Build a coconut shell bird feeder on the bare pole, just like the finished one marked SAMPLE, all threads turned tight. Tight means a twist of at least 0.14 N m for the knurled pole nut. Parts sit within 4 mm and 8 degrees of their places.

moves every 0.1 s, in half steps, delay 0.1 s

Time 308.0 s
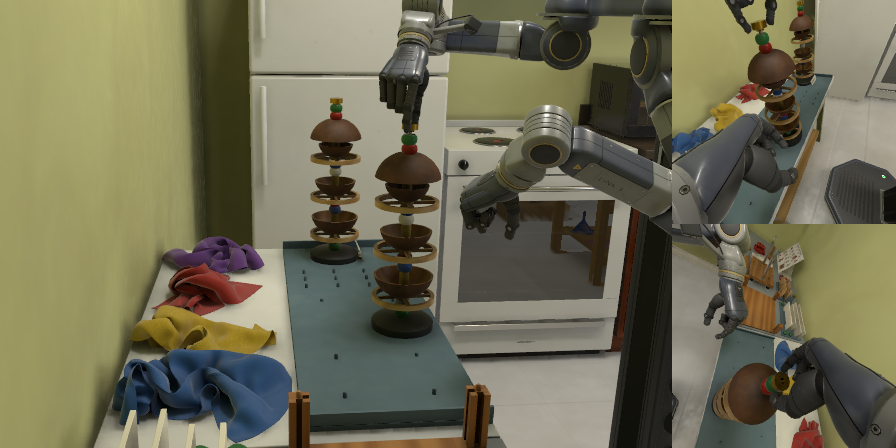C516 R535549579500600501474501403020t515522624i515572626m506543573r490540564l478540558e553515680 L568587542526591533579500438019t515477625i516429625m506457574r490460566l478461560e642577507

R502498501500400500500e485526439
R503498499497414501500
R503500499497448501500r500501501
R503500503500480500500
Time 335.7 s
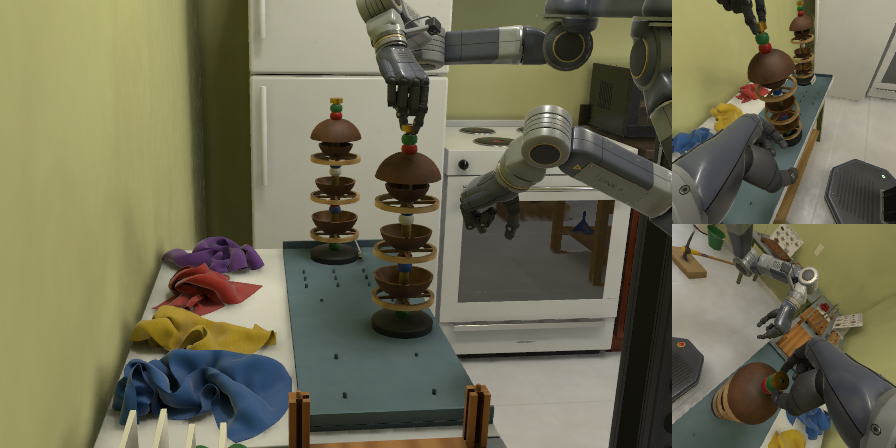C516 R534550579500600500537500407015t515526624i515568625m506543574r490540566l479539560e551520670 L568587542526591533579500438019t515477625i516429625m506457574r490460566l478461560e642578507

R504498502500534500500t500501500i500499500
R501500503500572500500t501507498i501493498m500500499r500500498l500500499e511478549
R503500503500592500500t502514496i502487496m500500497r500500497l501500497
R505498504500592500500t503517495i502484495
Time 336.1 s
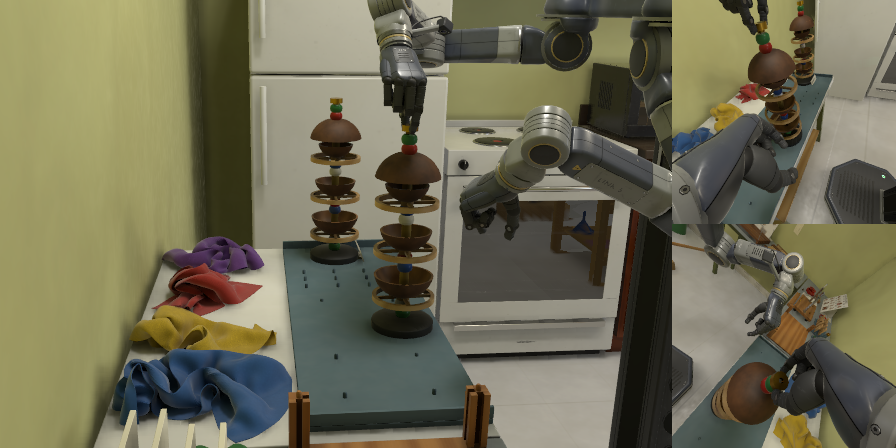C516 R534550579500600501510501401013t514527624i515567625m506543574r490540566l479539559e552518676 L568587542526591534579500438019t515477625i516429625m506457574r490460566l478461560e641578507

R505498502497590501500i502484495m500500497r500500497l501501497
R504498500497588501500m500500497r500500497l501500497
R504498500500588500500m500500497
R504498500500592500500m500500497r500500497l500500498
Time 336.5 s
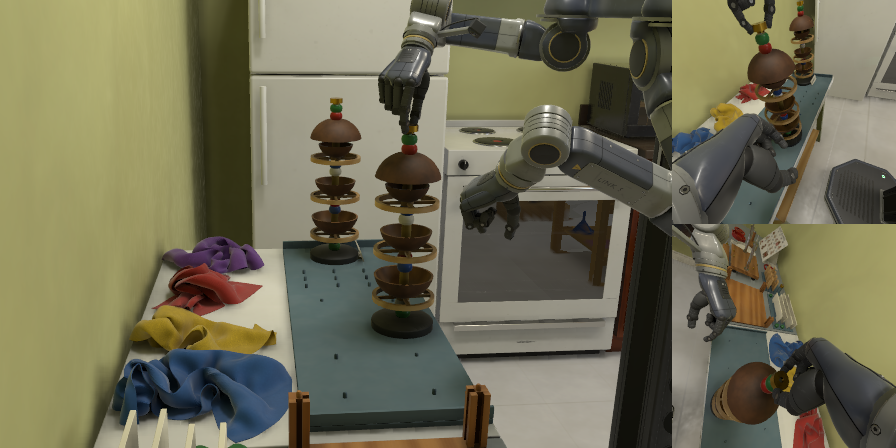C516 R534550580500600500446500416011t514529624i515566625m506544570r491540562l479540556e554507680 L568587542526591533579500438019t515477625i516429625m506457574r490460566l478461560e641578507

R505498498500600500500
R503498497500606500500m500500497r499500497l500500498
R503498497502608501500e494472390
R503498499502610501500t504516496m500500497r500501498l500501498
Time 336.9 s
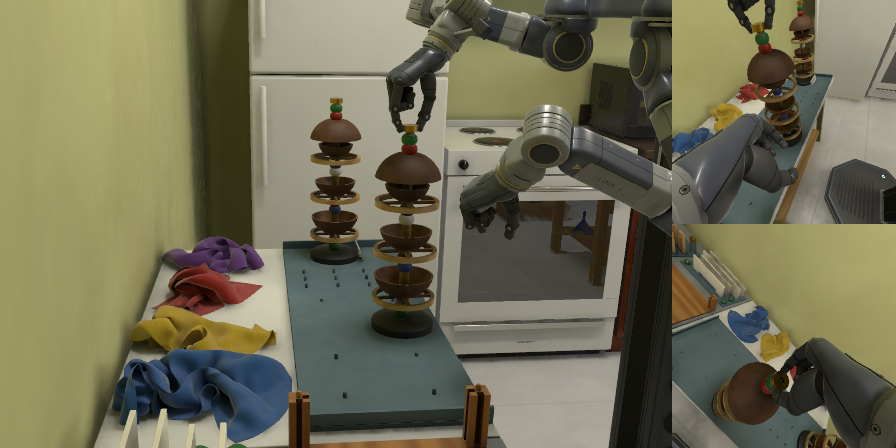C516 R535550580501600499403500474011t514528624i515566625m506544567r491540559l479540553e553497666 L568587542526591533579500438019t515477625i516429625m506457574r490460566l478461560e641578507

R501498498502612501500e504498386
R503498499502590501500t502509498i501491498e512492409
R503498499502544501500t500501500i500499500m500500501r500499501l500499501
R502498501500508500500t500499500i500501500l500499501
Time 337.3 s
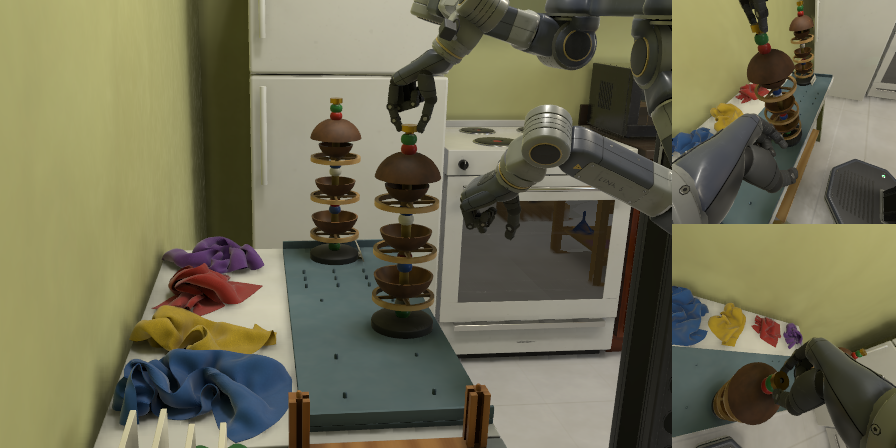C516 R535550579500600500412500548012t513528624i515566625m506544564r491541557l479540552e553495644 L568587542526591533579500438019t515477625i516429625m506457574r490460566l478461560e642577507

R503498503501492498500t501497500i500502500
R503498503501470498500t501497500i500503500m500500501
R504498502500434500500e496492559
R503498503500406500500t501498500i500501500m500500502r500500502l500500502
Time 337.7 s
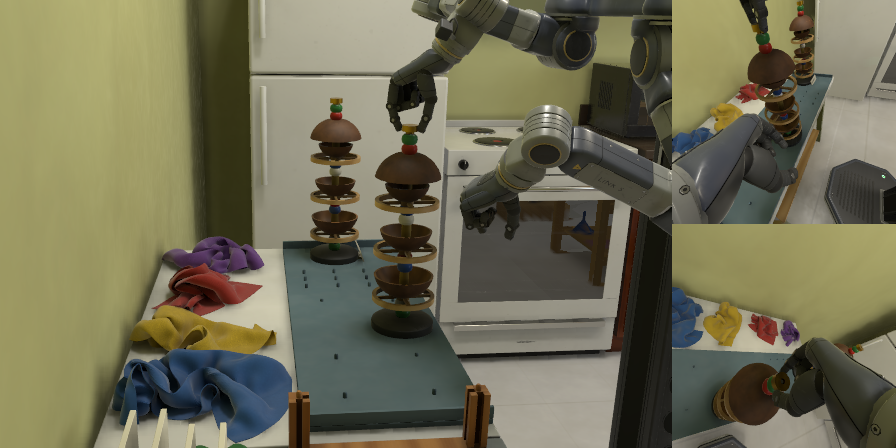C516 R534550579500600500410500543016t513525624i515569625m506544565r491539558l479540552e553494645 L568587542526591533579500438019t515477625i516429625m506457574r490460566l478461560e642577507

R504500506500394500500i500501500m500500505l501499502e498506604
R504500506500394500500t502498500m500500506r499501504l500499505
R503498503500396500500i500501500m500500506r500500503e504536600
R501498503498400499500l500500502
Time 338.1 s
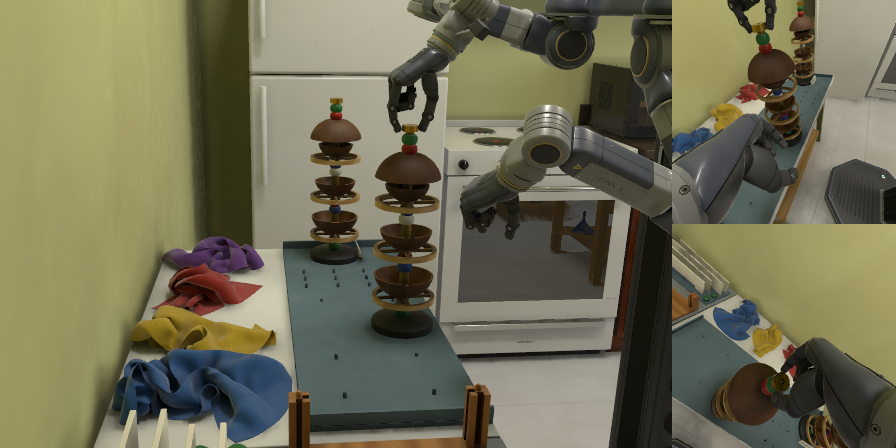C516 R535550579500600501405500470019t514523624i515571625m506543570r490539561l479539555e553495666 L568587542526591533579500438019t515477625i516429625m506457574r490460566l478461560e642577507

R502498501498406499500r500500502l501500502
R502500501498410499500m500500501r500500502e503556543
R499500502498412499500m500500501
R499498502498412499500r500500502l500501501
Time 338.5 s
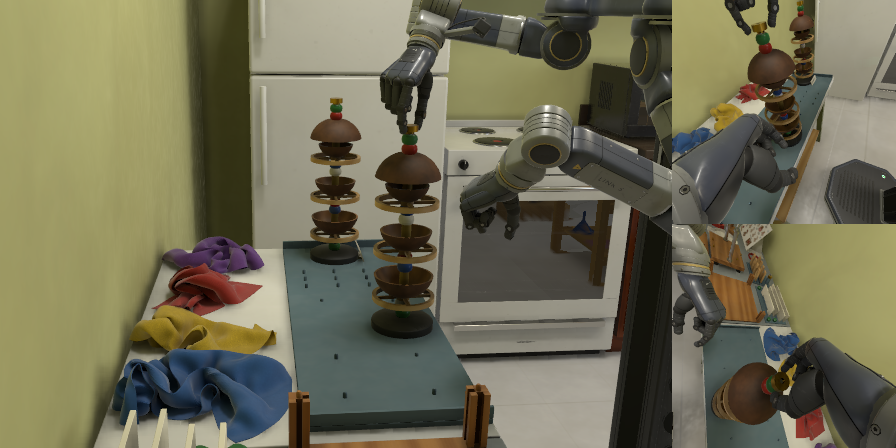C516 R535550579500600501448501415020t515522624i515571625m506543573r490539564l479538558e554506680 L568587542526591533579500438019t515477625i516429625m506457574r490460566l478461560e642577507

R502498501500406500500e487574470
R502500501500400500500r500501501
R502502501500416500500
R504500502500454500500
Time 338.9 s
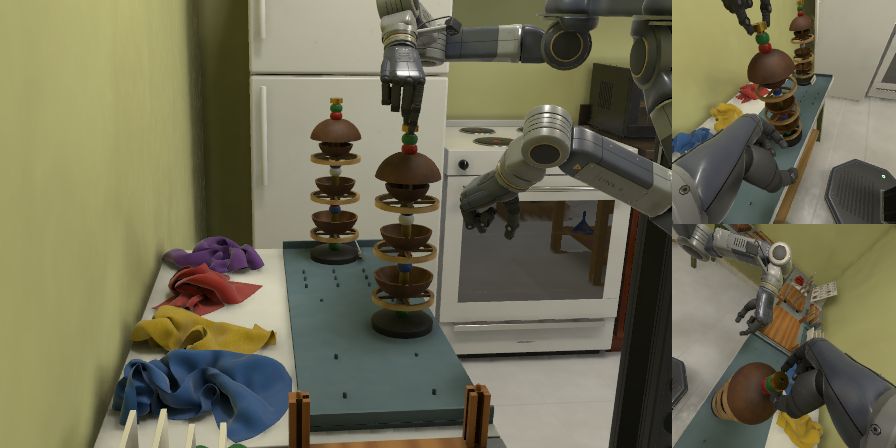C516 R534550579500600500514500401020t515522624i515571625m506543574r490540566l479539559e552520675 L568587542526591533579500438019t515477625i516429625m506457574r490460566l478461560e642577507

R504498502500482500500
hold
hold
hold
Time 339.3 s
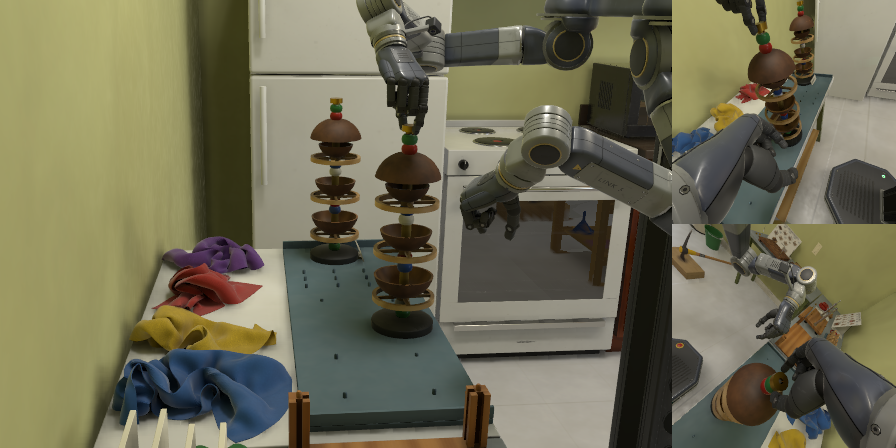C516 R534550579501600500536500407020t515522624i515571625m506543574r491540566l479539559e551522670 L568587542526591533579500438019t515477625i516429625m506457574r490460566l478461560e642577507

R501500503
hold
R503500503499498502500t500503500i500496500
R505498504499486502500t500504500i500495500
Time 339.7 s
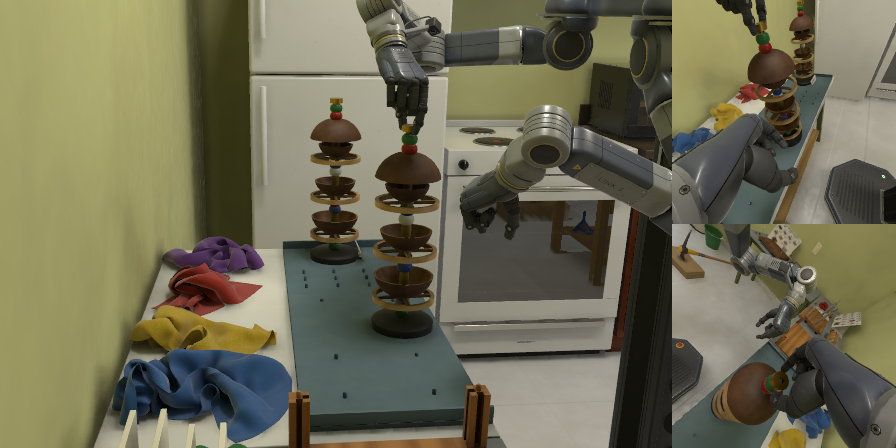C516 R534550579500600500536500407020t515522624i515571625m506543574r491540566l479539559e551521670 L568587542526591533579500438019t515477625i516429625m506457574r490460566l478461560e642577507

R505498504500476500500
R503498503500482500500t500503500i500495500
R501498503500496500500t500503501i500499500
R501498503500504500500
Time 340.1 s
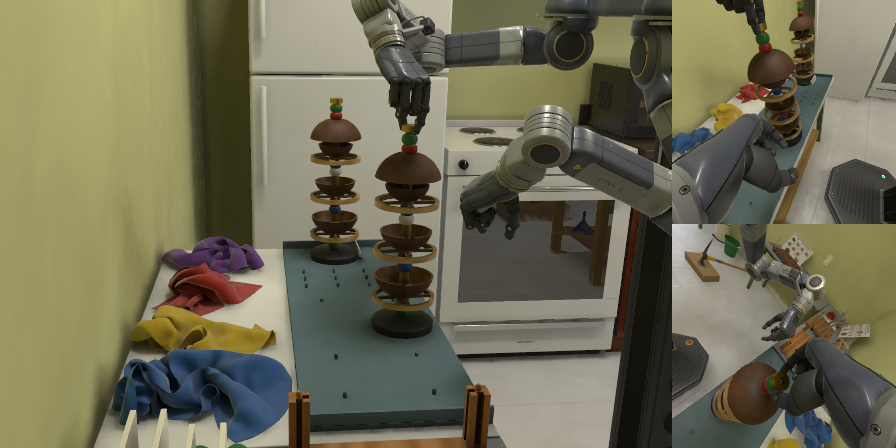C516 R535550579500600500547500412014t515526624i515568626m506543574r491540566l479539559e550522667 L568587542526591533579500438019t515477625i516429625m506457574r490460566l478461560e642577507

R503498503500512500500t500501500i500496499
R503500503500544500500t500507497i501488497m500500499r500500499l500500499
R503500503500578500500t501514495i502483495m500500497r500500497l500500497e512488558
R503498503499592502500t502516495i503482495
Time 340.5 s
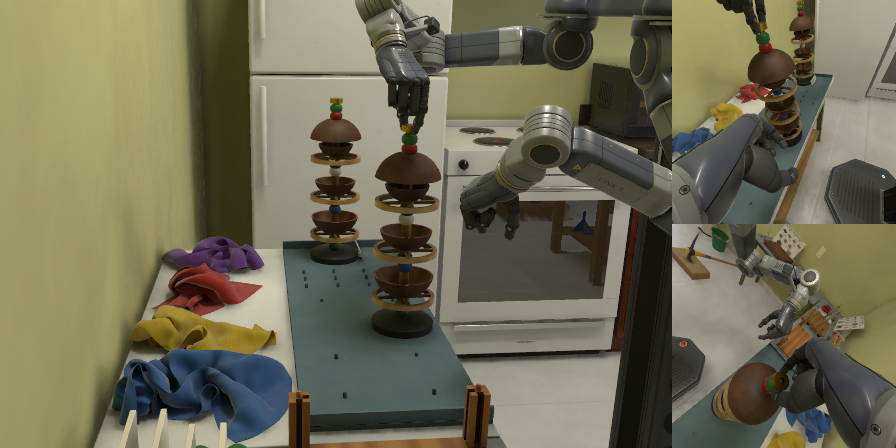C516 R534550579500600500533500405013t515527624i515566625m506543574r491540566l479539559e551522671 L568587542526591533579500438019t515477625i516429625m506457574r490460566l478461560e642577507

R503498503499592502500m500500497r500500497
R503498503500592500500m500500497r500500497l501501498
R503498503500592500500m500500497l501501498e501460498
R503498503499594502500t503515496m500500497r499500497l501501498e494470478
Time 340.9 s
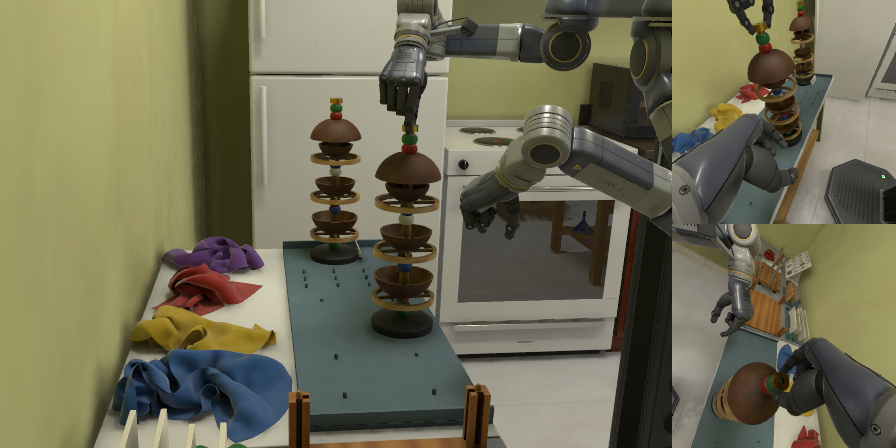C516 R535550579500600501466501406011t514528624i516565625m507543570r491540562l479540556e553515680 L568587542526591533579500438019t515477625i516429625m506457574r490460566l478461560e642578507

R504498502499596502500m500500497r499500497l500500498
R504498502500598500500
R504498502500598500500m500500497r500501498l500500498e491454417
R504498502502598501500e497448409
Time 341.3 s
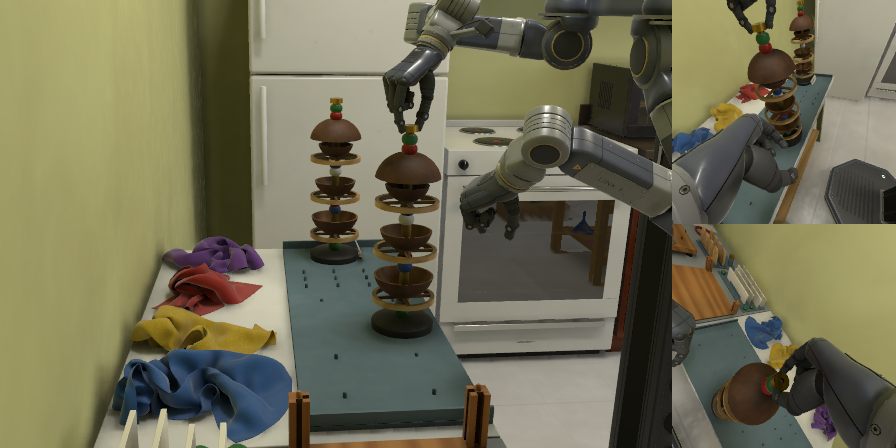C516 R535550579501600500413500451011t514528624i516565625m507543566r490540559l479540553e551507671 L568587542526591533579500438019t515477625i516429625m506457574r490460566l478461560e642577507

R504498502502598501500
R504498502502598501500t504516496m500501498r500501499l500501499e506476398
R504500502502596501500t503514497i501486496m500501499e516462404
R504498502502564501500t501506499i500494499e517464437
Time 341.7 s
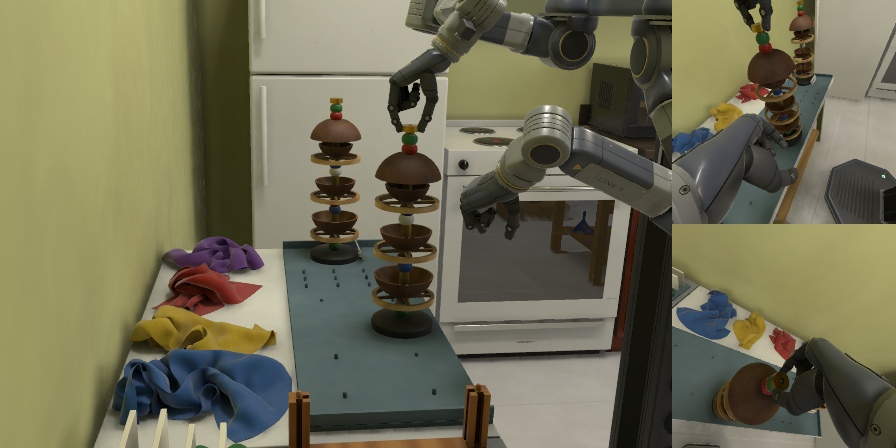C516 R535550579500600499402500522012t514528624i516565625m507544564r490541557l479541552e551500652 L568587542526591533579500438019t515477625i516429625m506457574r490460566l478461560e642577507

Rt500499500i500501500m500499501r500499501l500499501
R504498502500498500500t500498500i501502500
R503498503500486500500t500497500i501502500
R501498503500456500500t500496500i500503500
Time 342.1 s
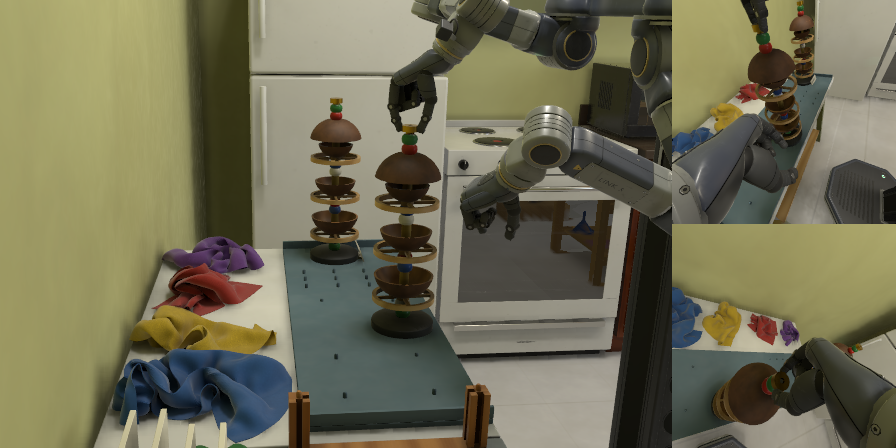C516 R535550579500600500411500546014t514527624i515568626m507543564r490541558l478540552e553495644 L568587542526591533579500438019t515477625i516429625m506457574r490460566l478461560e642577507

R501498503500418500500i500502500e495496576
R503498503500398500500i500502500m500500502r500500501l501500501
R504498506500394500500t501499500m500500506r500499503l500500503e501516606
R502500505500396500500m500500506r500501504
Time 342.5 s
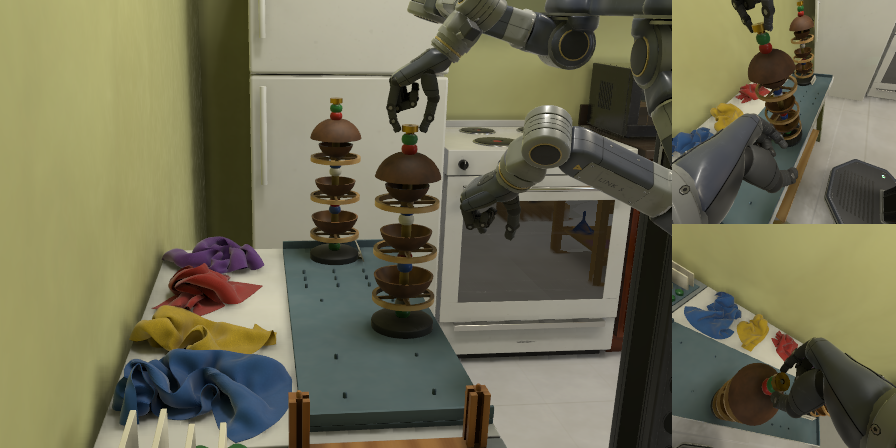C516 R535550579500600500400500496019t514523624i516570626m507543564r490540558l478540553e552495659 L568587542526591534579500438019t515477625i516429625m506457574r490460566l478461560e642577507

R501500503498398499500i499501499m500500506r500500504l500500503e507542588
R502498501498402499500m500500505r500499503l500500503e510538577
R501498503498408499500i499501500r500499503l500500502
R501498503498410499500l500500502
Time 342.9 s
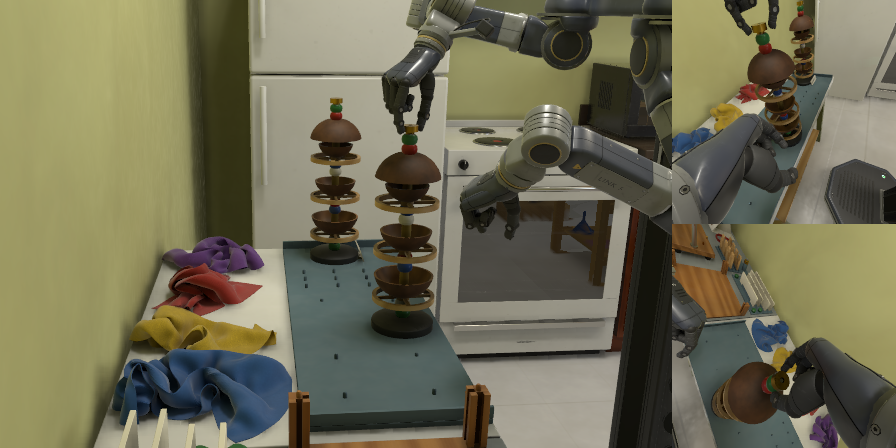C516 R535550579500600501430501428019t515523624i515571625m507543572r490540563l478540557e554502677 L568587542526591533579500438019t515477625i516429625m506457574r490460566l478461560e642577507

R499498502498412499500r500501502l501499502e494564504
R500500500500410500500
R502500501500406500500m499501501
R502500501500404500500
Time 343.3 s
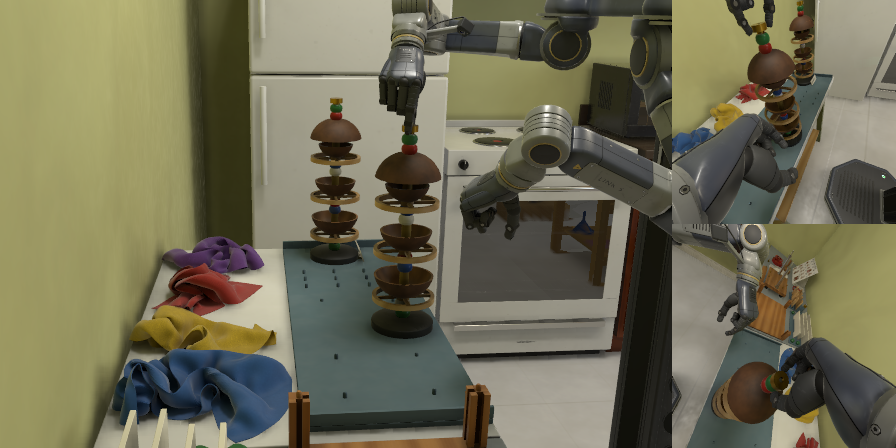C516 R534550580500600501490501401020t515523624i515572626m507543574r490540565l479539559e553514679 L568587542526591533579500438019t515477625i516429625m506457574r490460566l478461560e642577507

R504500502500430500500
R504500502500466500500
R503498503500488500500
hold
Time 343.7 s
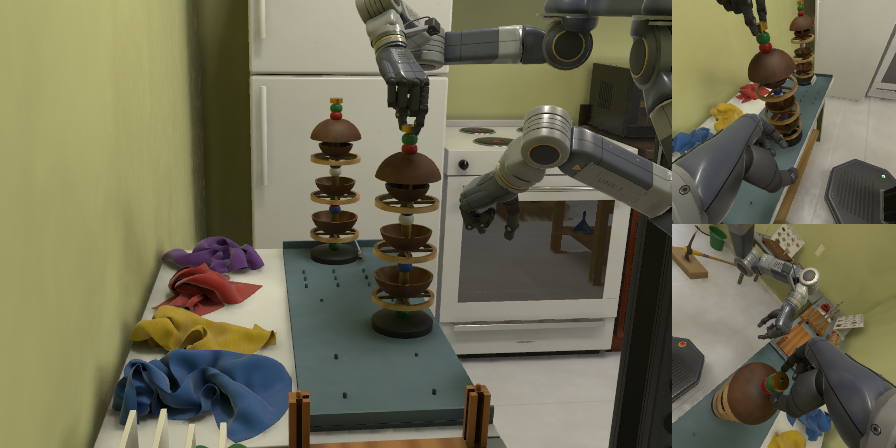C516 R534550579500600500539500408020t515523624i515572626m506544574r490540566l479539559e550520670 L568587542526591533579500438019t515477625i516429625m506457574r490460566l478461560e642577507

hold
hold
R502500501t500502500i500496500
R503500499499498502500t500504500i500494500
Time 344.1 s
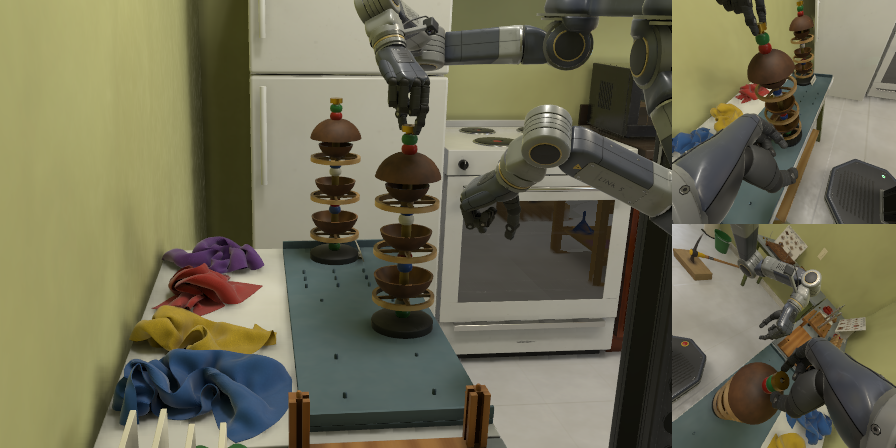C516 R534550580500600500541500409020t515523624i515572626m506544574r490540566l479539559e550520669 L568587542526591533579500438019t515477625i516429625m506457574r490460566l478461560e642577507

Ri500494500
R504498502500502500500t500504500i500494499
R503498503500504500500t500499500i500494500
R503498503500512500500t501500500i500497500
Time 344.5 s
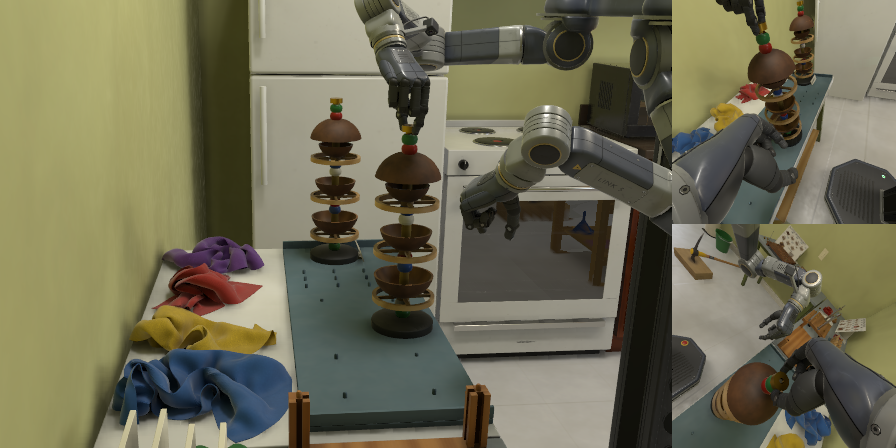C516 R535550579500600500541500409015t515526624i515567626m506544574r490540566l479539559e550520669 L568587542526591533579500438019t515477625i516429625m506457574r490460566l478461560e642577507

R503500503500544500500t501507499i501492498m500500499r500500499l500500499
R503500503500578500500t501514496i502486495m500500497r500500497l500500497e513476556
R502498505499592502500t502518495i503484494l501500497
R503498503499590502500m500500497r500500497
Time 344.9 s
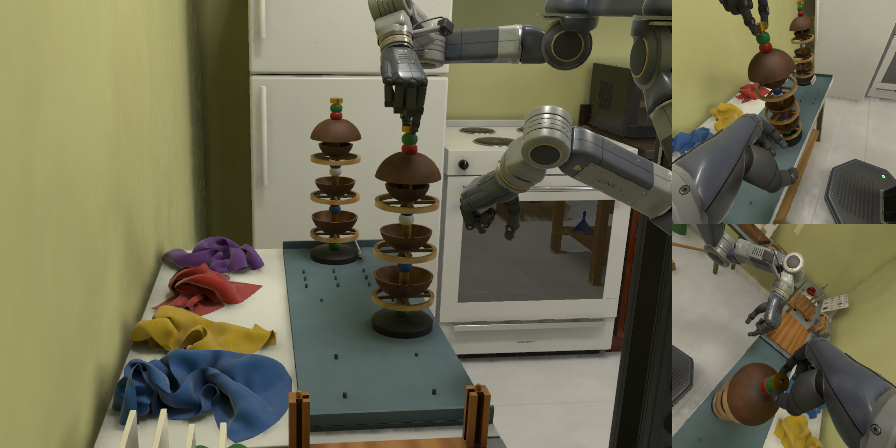C516 R535550579500600501510501401013t514526624i515564625m506544573r490540564l479539558e552518676 L568587542526591534579500438019t515477625i516429625m506457574r490460566l478461560e642577507

R504498502498588499500i502482495m500500497r500500497l501501498
R505498502498588499500i502483495l500500498e502454495
R504498502499566502500t502507498i501492498m500500499r500500499l500500499e497480483
R504498502t500499500i501500500m500500502r500500502l500499501
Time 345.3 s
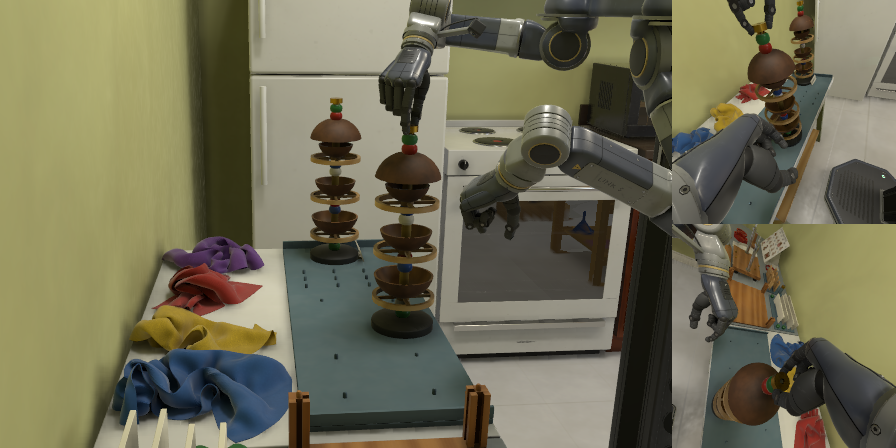C516 R535550579500600500446500416012t514528624i515565626m506544570r491540561l479540555e554508680 L568587542526591533579500438019t515477625i516429625m506457574r490460566l478461560e642577507

R504498502500502500500t500498500i500502500r500500502
R504498502500490500500t500497500i500503500
R503498503500466500500t501497500i500503500
R503498503500434500500
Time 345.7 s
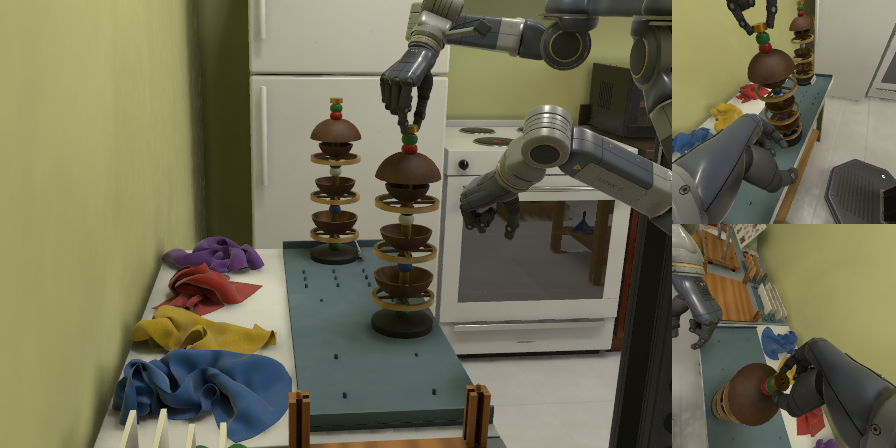C516 R535550579500600500439500421016t513525624i516567626m506544572r491540562l479539556e553508679 L568587542526591533579500438019t515477625i516429625m506457574r490460566l478461560e642577507

R501500503500414500500t501499500i500502500r500500501l500500501
R499500502500408500500i500502499m500500502r500500502l500500502
R499500502500410500500i499502500e488534458
R502500501500436500500t501499501r499500502l500500502
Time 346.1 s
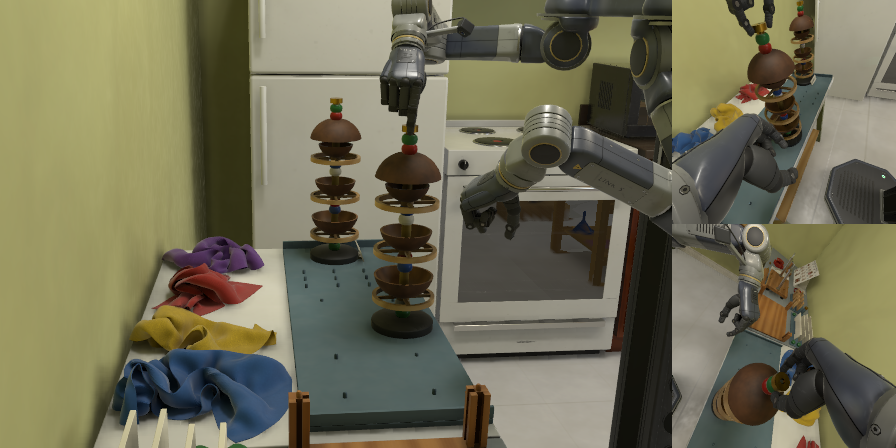C516 R535550579500600500491500400019t514523624i516570626m506544572r491540563l479539557e552519678 L568587542526591533579500438019t515477625i516429625m506457574r490460566l478461560e642577507

R504498500499470502500i499501500m500500501
R505498502499490502500r500500502
Rr500500501
hold
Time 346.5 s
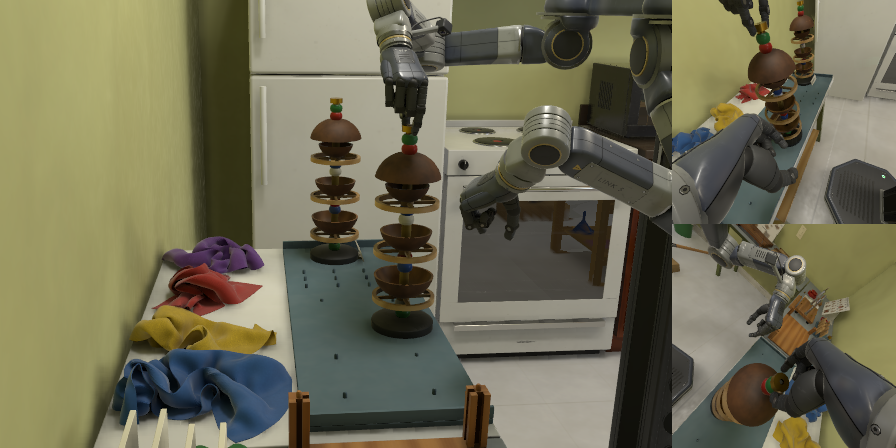C516 R535550579500600500522500402021t515522625i515572625m506544574r490540565l479539559e551521673 L568587542526591533579500438019t515477625i516429625m506457574r490460566l478461560e642577507

hold
hold
hold
R501498503500494500500t500506500i500496500
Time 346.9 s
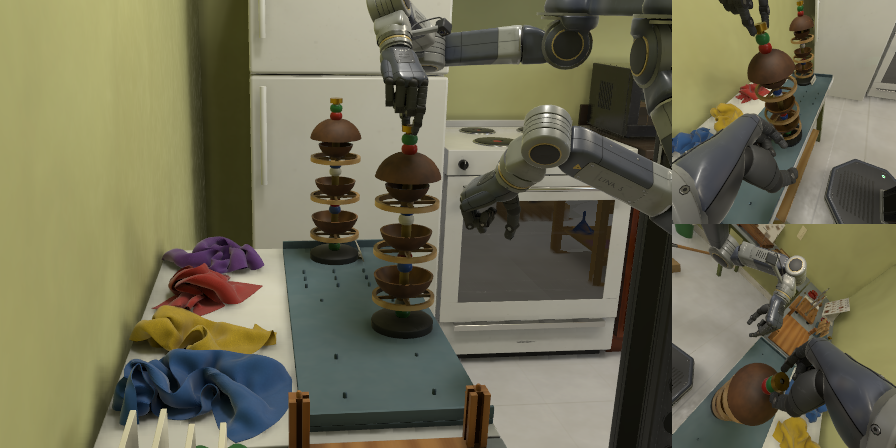C516 R535550579500600500522500402021t515522625i515572625m506544574r490540566l479539559e551521673 L568587542526591533579500438019t515477625i516429625m506457574r490460566l478461560e642577507

R500498504500488500500
R501498503500490500500t500506500i500495500
R501500503500498500500t500506500i500495500
R504500502500504500500t500501500i500495500
